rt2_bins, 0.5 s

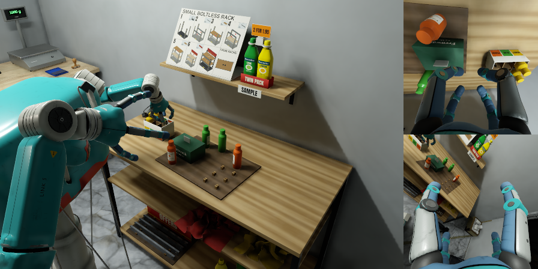R 372 -33 560, 31 83 -46, 94 -33 4, 126, tips 0 -73 123, 72 0 123, 0 72 123, -72 0 123. L 135 620 203, 7 35 -93, -92 -34 -20, 39, tips 0 26 123, 26 0 123, 0 -26 123, -26 0 123. Base. Camera 675 -564 905, -25 81 -52, 96 28 -1

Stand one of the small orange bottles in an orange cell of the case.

0 128 128 128 128 128 128 0 128 128 128 128 128 128 128 128 128 128 128 128 162 81 116 64 138 127 177 128 128 128 128 128 128 128 128 128 128 128 128 128 128 128
